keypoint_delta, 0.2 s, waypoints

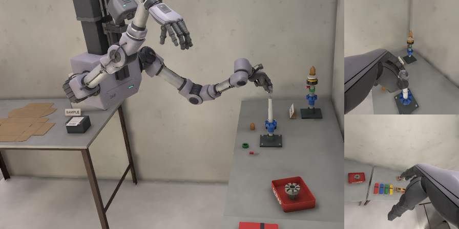R -37 371 1302, 0 100 0, 76 0 -65, 96, tips 15 -12 123, 26 105 124, 5 106 125, -16 106 122, -40 102 103. L 406 848 1893, 47 86 -20, -39 0 -92, 23, tips 15 -27 124, 22 -67 125, 5 -64 125, -12 -42 58, -28 -39 52. Base. Camera 1912, -6 44 90, 99 13 0

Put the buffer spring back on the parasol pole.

R500500500 L501509500508499514496499486t501492498i500503499m500504499r500500500l500500500
